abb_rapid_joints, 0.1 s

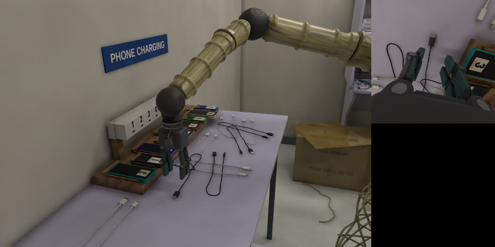R joints 110 15 51 74 -60 -65 -14, 888 -35 874, -1 0 -100, 87 -50 0, 48. Torso joints 595. Base. Camera 901 799 1356, -6 -93 -36, -100 8 -5
MoveAbsJ [109.7,15.1,50.5,74.4,-59.6,-65.2,-14.3], vmax, fine, tool0;
g_MoveTo 47.6;
Set_torso [595.2];
Set_base [0.0,0.0,0.0];

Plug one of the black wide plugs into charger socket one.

MoveAbsJ [107.9,14.5,51.5,74.2,-61.0,-64.3,-21.5], vmax, fine, tool0;
Set_base [0.1,0.0,0.0];
